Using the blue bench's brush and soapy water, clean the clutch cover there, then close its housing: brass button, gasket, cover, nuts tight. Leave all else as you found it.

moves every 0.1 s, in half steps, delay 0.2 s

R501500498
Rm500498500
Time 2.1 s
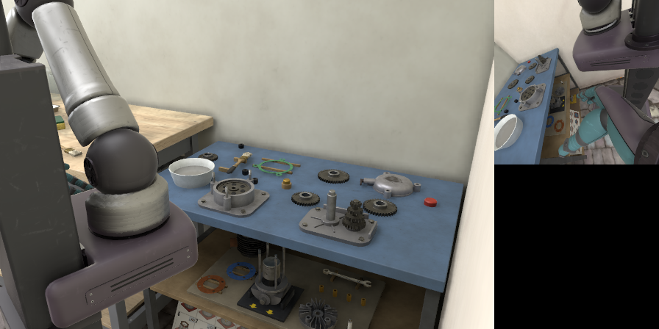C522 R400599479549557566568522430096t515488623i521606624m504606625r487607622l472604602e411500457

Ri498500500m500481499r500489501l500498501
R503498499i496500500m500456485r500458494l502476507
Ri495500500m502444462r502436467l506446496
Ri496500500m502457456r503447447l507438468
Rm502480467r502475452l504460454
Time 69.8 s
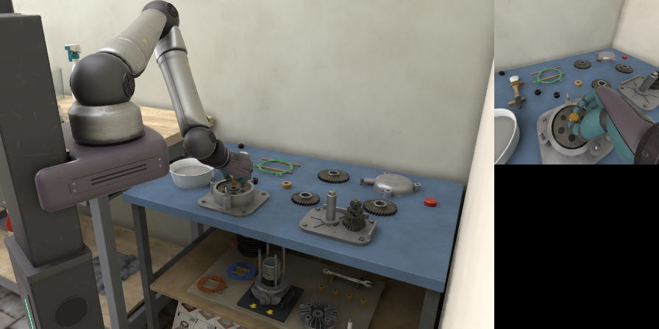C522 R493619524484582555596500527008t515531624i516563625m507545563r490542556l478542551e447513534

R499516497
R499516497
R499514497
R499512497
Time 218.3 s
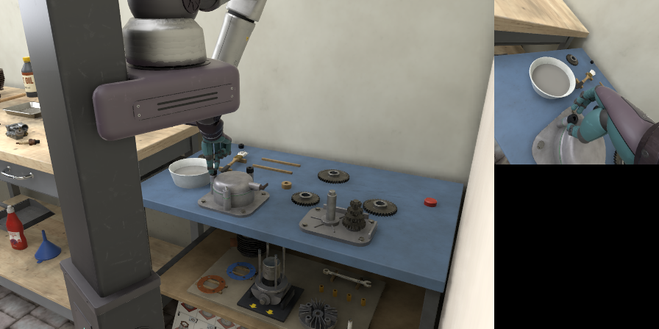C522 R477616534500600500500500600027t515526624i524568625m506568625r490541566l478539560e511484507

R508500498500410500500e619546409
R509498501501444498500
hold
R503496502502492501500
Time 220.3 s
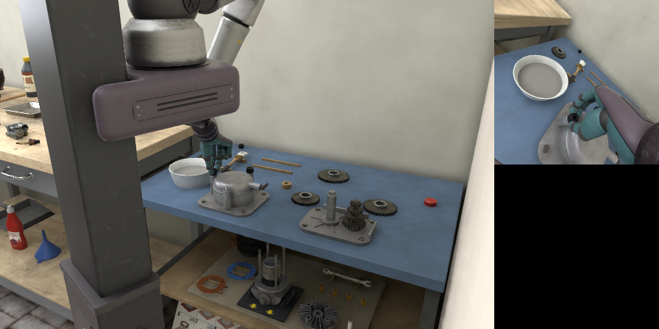C522 R477617534499600500543500590013t513532624i525558625m507560624r490540561l479540556e510487508

R501498498498636499500t506529489i498489496m500490496l500500498e490554508
R501498498500636500500t506527490m500491496r500501497l500501498
R501498498500636500500t505525490i498490496m500492496l500501498
R501498498499636502500t505524491m500492496
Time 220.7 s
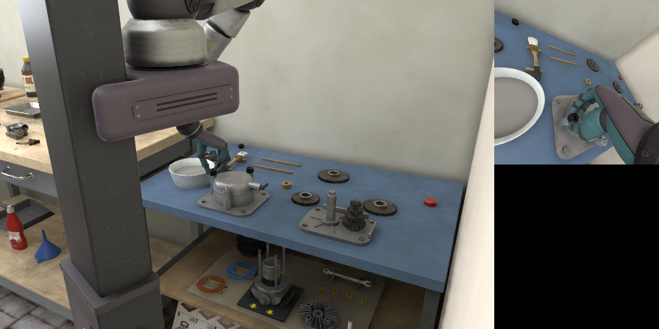C522 R477617534500600500595500532013t513532624i524559625m505560625r490540558l479540553e504494512

R500498500499636502500t505523492r499501499l500501499
R503498499499636502500t505525491i497489496m500491496
R503498499500636500500t505527490i497488496m500490496r499502499
R503498499500636500500
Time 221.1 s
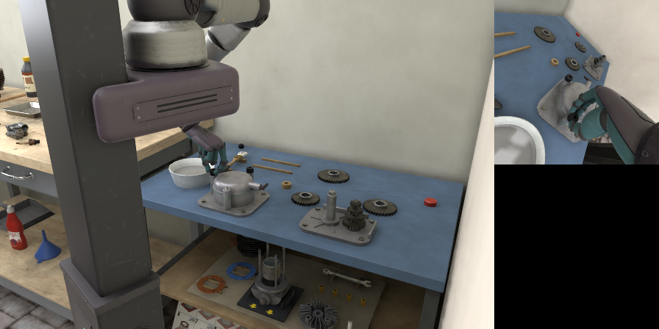C522 R477617534500600500589500455014t514532624i524559625m506561625r490542556l478541551e505504511

R503498499500636500500i498487495m500490495
R503498499499636502500
R504498498499636502500t505525490
R504498498502636501500
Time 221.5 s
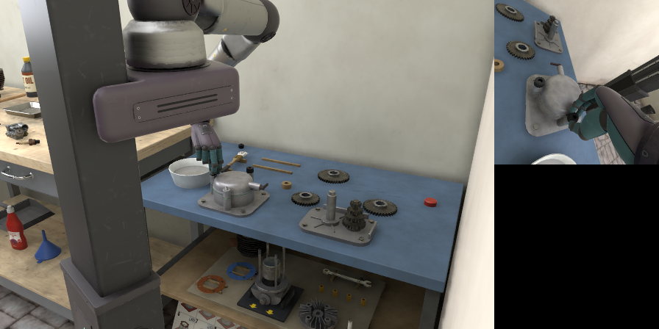C522 R477617534500600500540500408014t514532624i524560625m506561625r490543556l478541551e511512508

R504498498502634501500
R504498498500616500500
R503498499500592500500
R503498499500558500500
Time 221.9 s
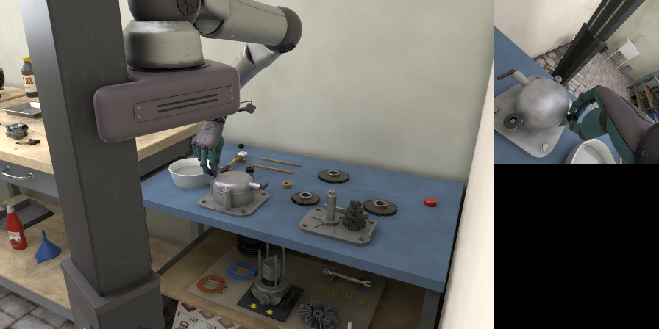C522 R477617534500600500463500407013t514532624i525559625m506561625r490543556l478541551e523517499

hold
Rt507526490
hold
Rt506522492i497489496m499491496
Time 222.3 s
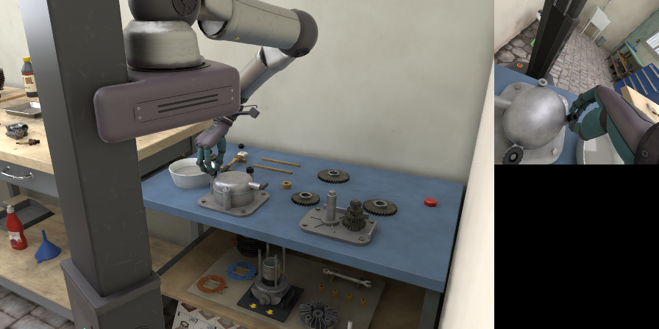C522 R477617534500600499429499430013t514532624i525559625m506561625r490543556l478541551e531518492

Rt506524491i497487495m499490496
R504498498502498501500t503513496i498493498m500495498
R503498499502494501500t499500500i500499500m501500500
R503498499500486500500t500498500i500502500m501502500
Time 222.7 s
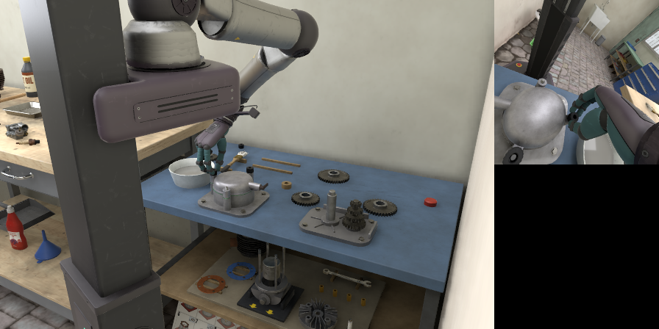C522 R477617534500600500428499431014t515532624i524560625m506561625r490543556l478541551e531518492

R501498498501474498500t500496500i500504500m500504500
R501498498501454498500t500493500i500506500m500506500r500499502l500499502
R501498498501430498500t500494500i499506500m500506500r501497503l500499504
R498498499500404500500t500497500i499504500m500504500r500499505l500499503
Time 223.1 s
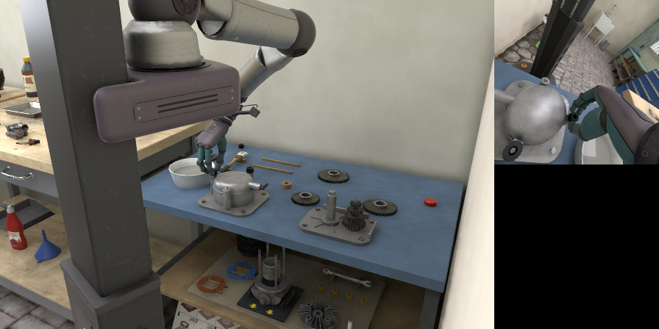C522 R478617534499600500433499426019t514530624i525563626m507564625r490543556l478541551e530518493

R497496498500384500500i499501500m499500500r500499503l501499505
R497496498500372500500m500498500r500501505
R497496498500368500500r500499505l501499504
R499496497501366498500r500499505
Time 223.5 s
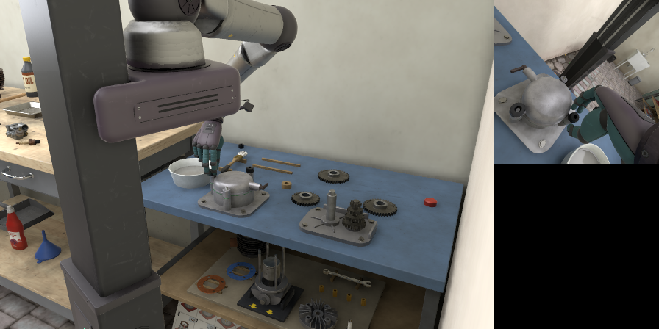C522 R478617535499600500487500401029t514525624i524568626m506569625r490541561l478540556e520516501

R499496497501366498500
R499496497501366498500l500500501
R499498497500366500500e468456519
R497498498500366500500
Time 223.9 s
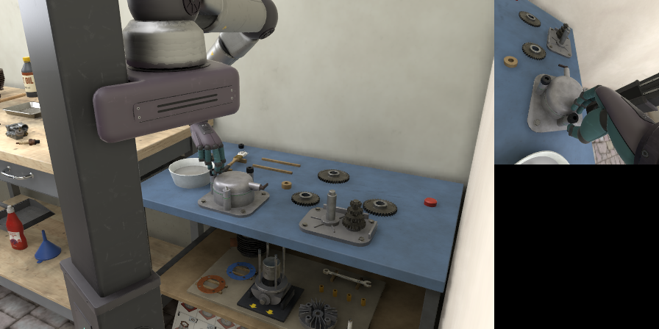C522 R477617535499600500561501421028t514525624i523567626m507568625r490540566l479539559e510510509

R498498496501368498500
R498498496501368498500
R498498496501368498500e496444502
R499498497500366500500
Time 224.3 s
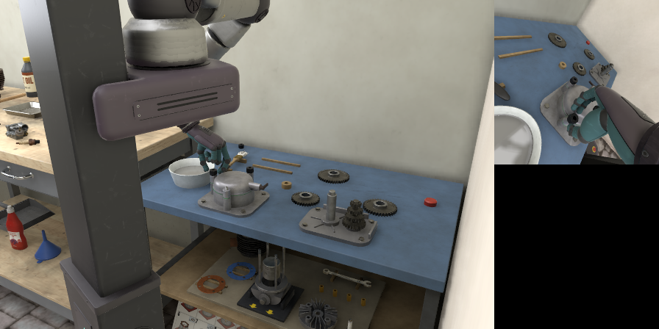C522 R477617535499600500599501489028t514525624i523568626m507568625r490540566l478539560e505502511

R498498496500366500500
R501498496501366498500
R499498494503366499500e532456481
R501498496502368501500
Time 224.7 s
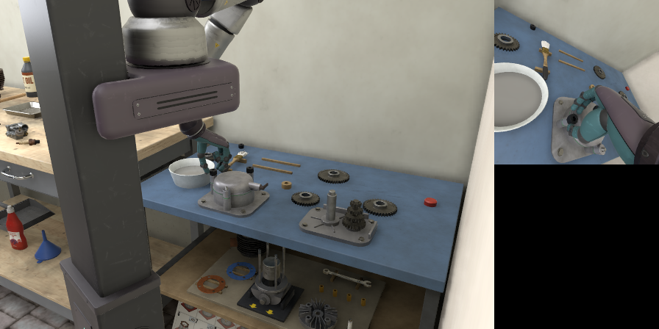C522 R477617535500600499577501563028t514525624i523568626m507568625r490540566l478539560e505492511

R499498497502368501500
R501496498502368501500e581474451
R501498496502370501500
R503498495502380501500e620514419
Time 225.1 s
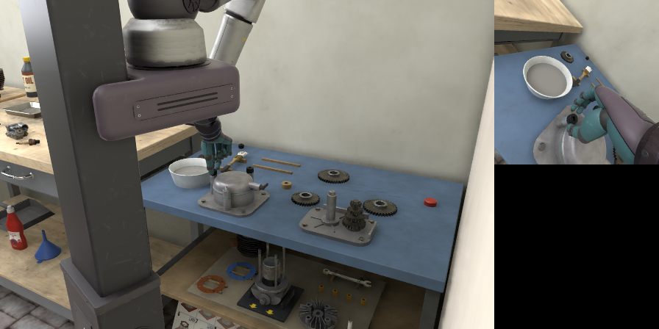C522 R477616534500600500509500600028t514525624i524568626m507568625r490540566l478539560e511484508

R505498496500398500500
R508498498500426500500
R509498504502460501500
R505498503502484501500
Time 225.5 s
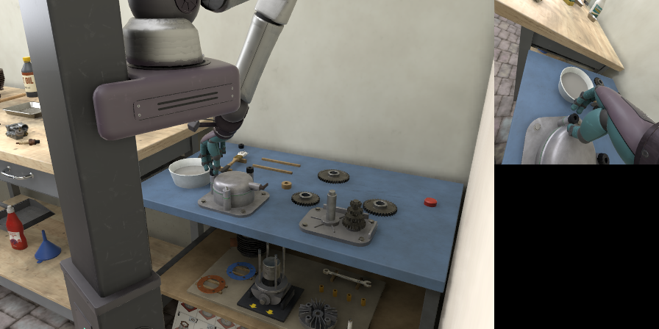C522 R477616533500600499444501583028t514525624i524568626m507568625r490540566l478539560e527485497

hold
R500498500
hold
Rt501505500i500494500m500495500
